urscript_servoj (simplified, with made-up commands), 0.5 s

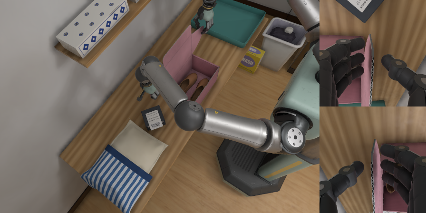R joints 116 29 -125 69 -67 30 -49, 685 -257 276, 12 12 -99, -99 1 -12, 23, tips 0 -22 145, 23 19 147, 0 19 146, -23 20 146. L joints 117 29 -126 70 -65 31 -46, 684 253 278, 12 -14 -98, 99 3 12, 24, tips 0 22 145, 23 -20 147, 0 -20 147, -23 -20 147. Torso joints 754. Base. Camera 219 620 1276, 34 -29 -90, -81 -58 -12
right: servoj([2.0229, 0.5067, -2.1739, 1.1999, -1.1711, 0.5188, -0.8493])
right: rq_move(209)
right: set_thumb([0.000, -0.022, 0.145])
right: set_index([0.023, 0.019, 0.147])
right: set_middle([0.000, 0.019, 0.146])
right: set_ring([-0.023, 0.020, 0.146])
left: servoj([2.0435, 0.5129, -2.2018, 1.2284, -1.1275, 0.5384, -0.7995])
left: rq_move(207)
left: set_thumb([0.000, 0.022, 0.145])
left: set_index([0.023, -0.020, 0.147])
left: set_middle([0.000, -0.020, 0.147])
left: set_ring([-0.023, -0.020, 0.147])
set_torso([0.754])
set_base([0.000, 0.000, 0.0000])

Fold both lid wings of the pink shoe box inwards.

right: servoj([2.0111, 0.5101, -2.1714, 1.2039, -1.1607, 0.5072, -0.8446])
right: rq_move(239)
right: set_thumb([0.000, -0.015, 0.145])
right: set_index([0.023, 0.010, 0.147])
right: set_middle([0.000, 0.010, 0.147])
right: set_ring([-0.023, 0.011, 0.147])
left: servoj([2.0314, 0.5151, -2.1997, 1.2309, -1.1169, 0.5277, -0.7953])
left: rq_move(238)
left: set_thumb([0.000, 0.014, 0.145])
left: set_index([0.023, -0.010, 0.147])
left: set_middle([0.000, -0.010, 0.147])
left: set_ring([-0.023, -0.010, 0.147])
set_base([0.000, 0.000, -0.0003])
